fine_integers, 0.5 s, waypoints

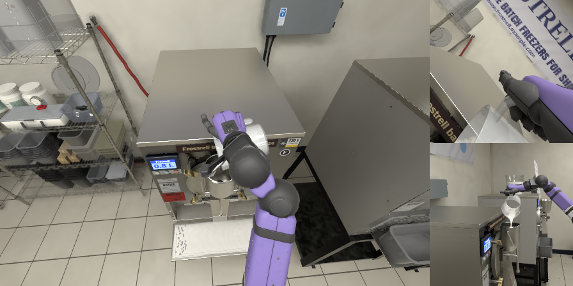R 680 -65 1477, 57 -8 -82, 81 23 54, 0, tips 54 100 78, 21 30 62, 5 27 57, -11 25 49, -29 42 73. Base. Head -5 48. Camera 278 -7 1875, 67 -6 -74, -9 -100 0
67997,-6461,147667,16317,20015,4254,0,5449,9976,7777,2137,3037,6172,537,2715,5685,-1070,2454,4933,-2851,4209,7295,0,0,0,-869,8370

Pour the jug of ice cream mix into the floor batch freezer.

68036,-6334,147685,16269,20012,4156,0,6440,9603,7939,2162,3199,5934,487,2929,5544,-1082,2591,4732,-2865,4293,7226,7,0,1,-871,8381
